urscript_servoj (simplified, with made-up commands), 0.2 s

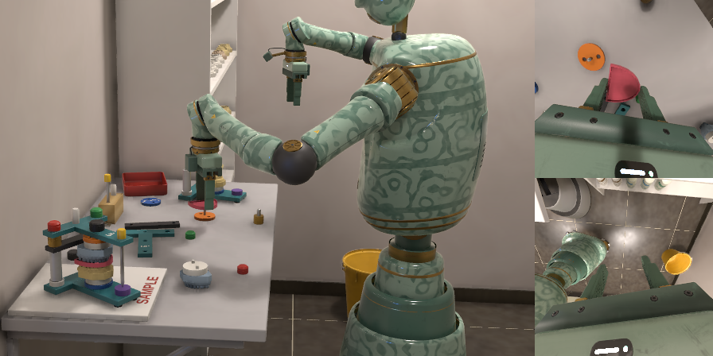R joints 98 73 -76 116 142 -127 60, 413 -354 1047, 0 1 -100, 48 -88 -1, 60. L joints 58 54 -46 103 116 -130 -60, 477 333 919, 0 0 -100, -58 82 0, 54. Torso joints 307. Base. Camera -66 2020 1486, 22 -94 -28, -97 -24 3
right: servoj([1.7147, 1.2748, -1.3348, 2.0330, 2.4702, -2.2128, 1.0518])
right: rq_move(116)
left: servoj([1.0081, 0.9500, -0.8080, 1.8030, 2.0306, -2.2608, -1.0515])
left: rq_move(131)
set_torso([0.307])
set_base([0.000, 0.000, 0.0000])

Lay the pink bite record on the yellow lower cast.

right: servoj([1.7174, 1.2755, -1.3343, 2.0325, 2.4736, -2.2146, 1.0524])
left: servoj([1.1239, 0.8336, -0.9188, 1.7909, 2.0756, -2.3050, -0.6893])
left: rq_move(134)
set_torso([0.306])
set_base([0.000, 0.000, 0.0002])
